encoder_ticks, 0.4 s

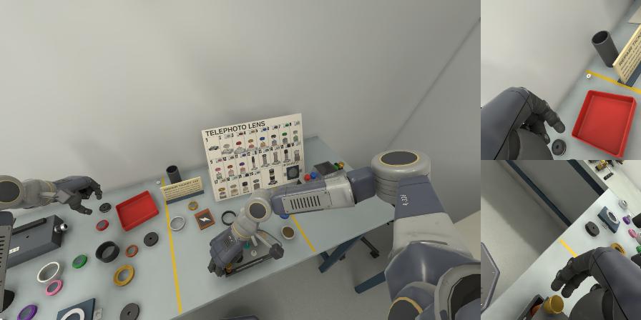R joints 28 76 -117 99 105 -41 -60, 304 6 73, 0 0 -100, -46 89 0, 31, tips 15 24 124, 24 70 126, 6 70 125, -10 41 66, -21 39 60. L joints 77 48 -57 96 54 -82 -13, 482 398 192, 0 0 -100, -99 17 0, 21, tips 15 -22 125, 15 -72 126, 6 -44 74, -10 -40 66, -21 -39 60. Torso joints 687. Base. Camera 114 -8 701, 70 -8 -71, -11 -99 0
2367,2915,713,3178,3242,1579,1363,31,15,24,124,24,70,126,6,70,125,-10,41,66,-21,39,60,2923,2589,1394,3146,2662,1115,1898,21,15,-22,125,15,-72,126,6,-44,74,-10,-40,66,-21,-39,60,687,0,0,2048

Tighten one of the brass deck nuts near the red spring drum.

2368,2916,713,3179,3242,1579,1364,20,15,29,124,24,63,126,6,65,125,-10,41,65,-21,39,60,2923,2589,1394,3146,2662,1115,1898,21,15,-22,124,15,-72,126,6,-43,74,-10,-40,66,-21,-39,60,687,0,0,2048
